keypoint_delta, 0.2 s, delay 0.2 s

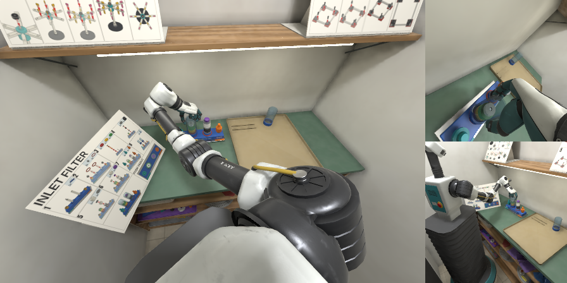R -113 518 571, -1 100 0, 90 1 44, 50, tips 12 13 124, 24 78 126, 6 78 125, -10 43 56, -22 42 51. Base. Head -38 50. Camera 669, 1 77 63, 100 -1 0

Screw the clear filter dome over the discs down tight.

R499499502512500511491499484t505515499i499495500m500493499r500499501l500500500 B500500500
